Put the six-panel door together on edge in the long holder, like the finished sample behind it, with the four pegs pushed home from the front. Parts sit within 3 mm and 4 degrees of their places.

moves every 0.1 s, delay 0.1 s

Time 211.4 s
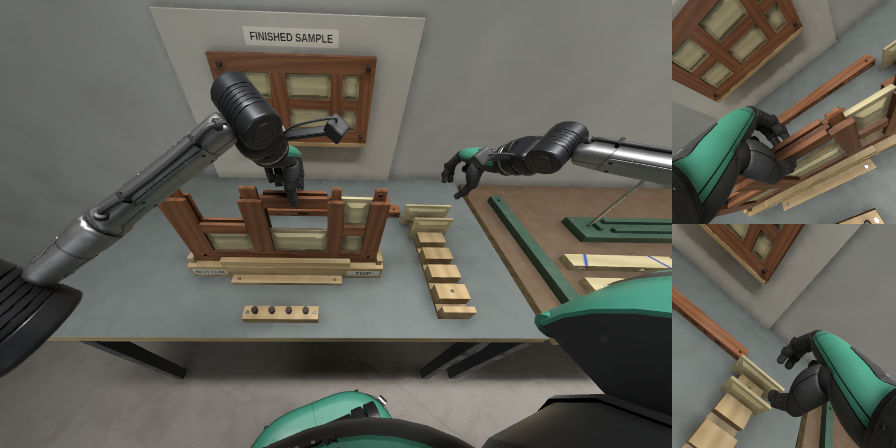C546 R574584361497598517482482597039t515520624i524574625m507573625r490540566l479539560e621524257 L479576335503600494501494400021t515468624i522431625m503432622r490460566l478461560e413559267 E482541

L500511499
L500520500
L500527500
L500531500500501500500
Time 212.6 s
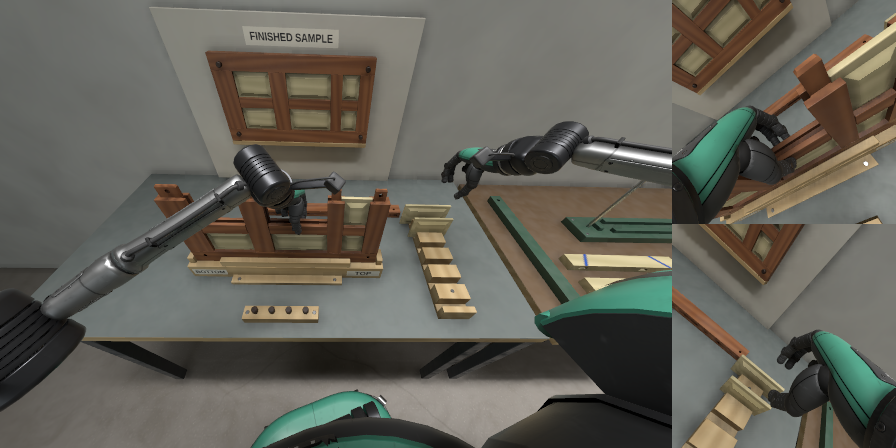C546 R575584361497598517482482597039t515520624i524574625m507573625r490540566l479539560e621524257 L479596335503600494500494400021t515468624i522431625m503432622r490460566l478461560e411568262 E482541

Rt500502500i500499500 Lt500492498i500503499m500504499
R500500500t500511498i499495499m500495499r500500498l500500498 Lt500501500i500501500m500501500
Rt500503500i500499500m500499500r500500499l500499500 Li500499500m500499500
Rt501511498i500495499m500495499r500500498l500500498 Lt500501500i500498500m500498500
Rt500496501i501501501m500501501r500500501l500500501 Lt500501500i500497500m500497500
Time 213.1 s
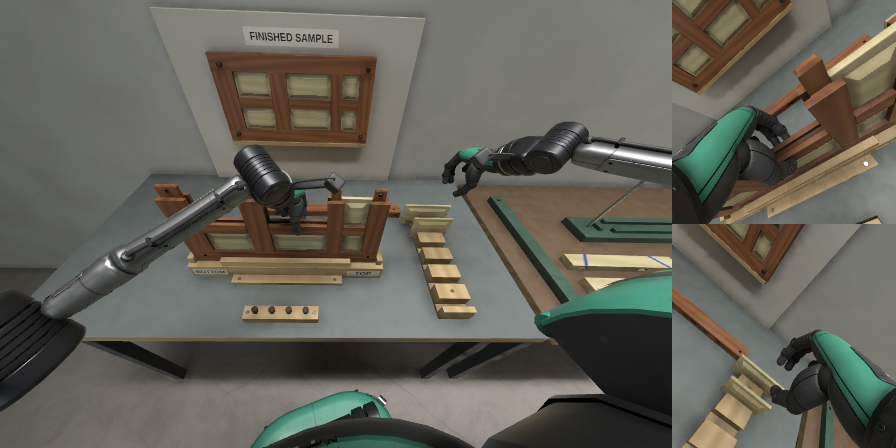C546 R575584361497598517482482597031t515526623i523571625m507571625r490540565l478539559e621524257 L479596335503600494500494400024t515470625i523430625m503431623r490460566l478461560e411568262 E482541

Lt500502500i500497500m500497500
Lt500511499i500494500m501493501
Lt500511500i501495501m502493502
Li501498501m502496502
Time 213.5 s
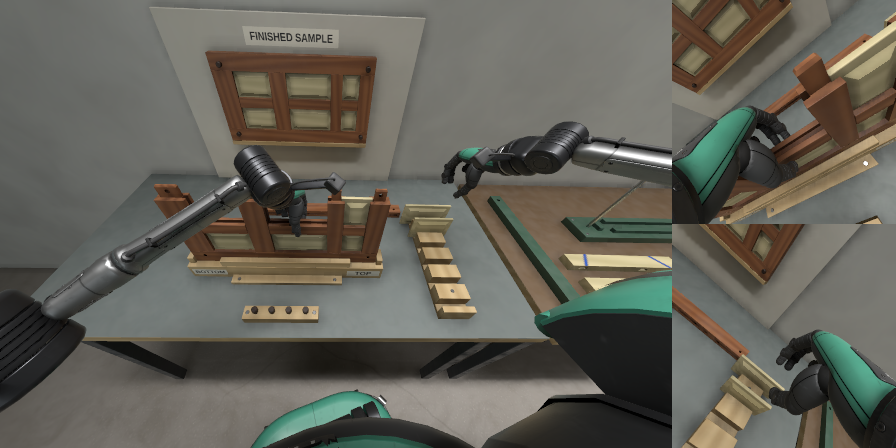C546 R575584361497598517482482597034t515523624i524572626m507571625r490540566l478539560e621524257 L479597335503600494500494400037t515476624i523425625m504425623r490460566l478461560e411568262 E482541

Li501501500m502500501
Lt500501500m501502501
Lm501502501
L500500501
L500500502
